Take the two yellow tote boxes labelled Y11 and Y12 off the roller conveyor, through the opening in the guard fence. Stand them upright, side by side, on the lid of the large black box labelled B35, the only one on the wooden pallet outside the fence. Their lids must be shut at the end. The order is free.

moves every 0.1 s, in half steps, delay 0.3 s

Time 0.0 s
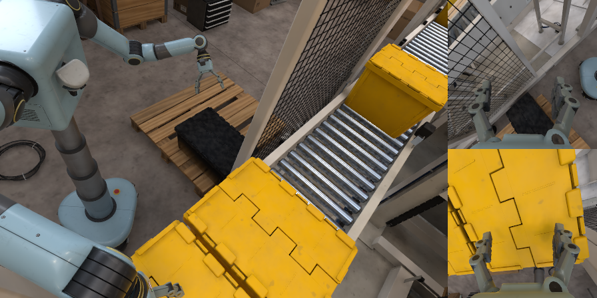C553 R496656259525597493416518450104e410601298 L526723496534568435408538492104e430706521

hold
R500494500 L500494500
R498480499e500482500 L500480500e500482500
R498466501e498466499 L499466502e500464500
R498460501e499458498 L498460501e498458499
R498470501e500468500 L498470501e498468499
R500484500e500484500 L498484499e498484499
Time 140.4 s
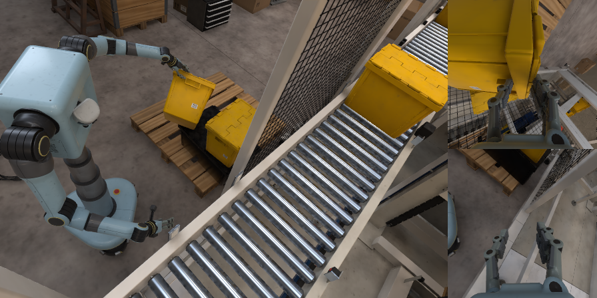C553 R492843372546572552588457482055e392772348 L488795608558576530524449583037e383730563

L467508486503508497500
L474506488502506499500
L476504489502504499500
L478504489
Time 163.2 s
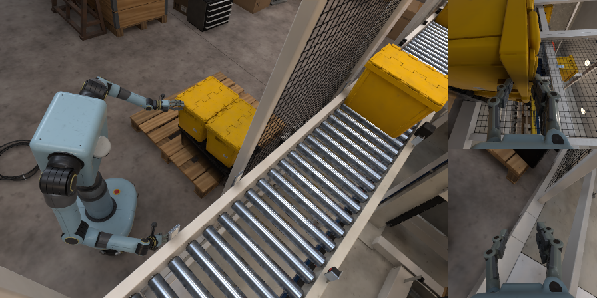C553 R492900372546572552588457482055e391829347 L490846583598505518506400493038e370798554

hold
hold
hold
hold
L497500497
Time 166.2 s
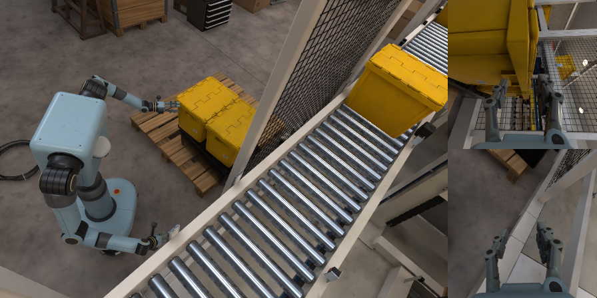C553 R492900372546572552588457482055e391829347 L482846578598504518505400494056e364795554

L460478473
L474482482
L488490492
L497496497
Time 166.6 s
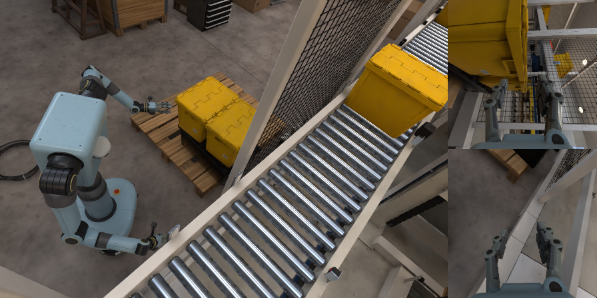C553 R492900372546572552588457482055e391829346 L469843571598504519505400494056e358783559

hold
hold
hold
hold
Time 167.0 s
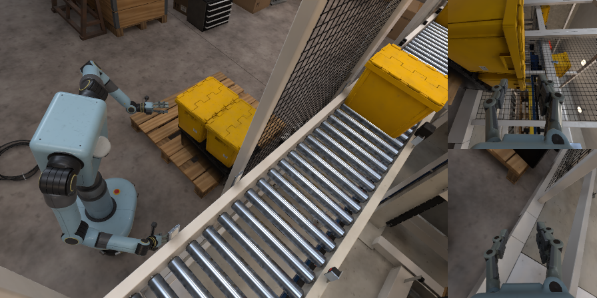C553 R492900372546572552588457482055e391829346 L466841568598503519505400494056e357778561

hold
hold
hold
hold
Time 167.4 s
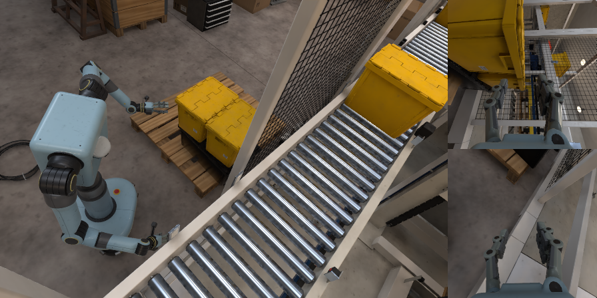C553 R492900372546572552588457482055e391829347 L466841568598503519504400494056e357778561

hold
hold
hold
hold
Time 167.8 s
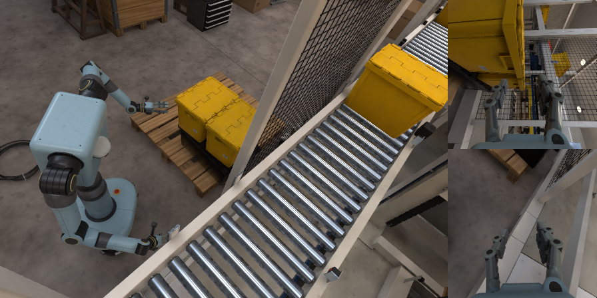C553 R492900372546572552588457482055e391829347 L466841568598503519504400494056e357778561

done
